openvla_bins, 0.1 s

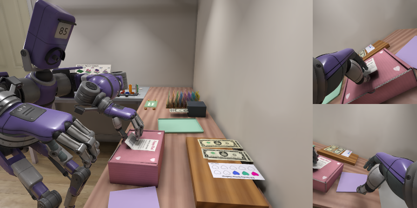R -164 104 347, 29 83 48, 95 -18 -27, 64, tips 15 8 125, 21 86 125, 4 87 126, -13 87 122. L -85 120 599, 31 92 24, -95 26 19, 17, tips 15 -30 124, 21 -62 126, 4 -62 125, -12 -62 122. Base. Camera 1170, 0 -96 -29

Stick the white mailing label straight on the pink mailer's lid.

128 128 128 128 128 128 169 128 128 128 128 128 128 128 128 128 128 128 128 128 129 128 131 126 142 45 128 128 128 128 128 128 128 128 128 128 128 128 128 128 128
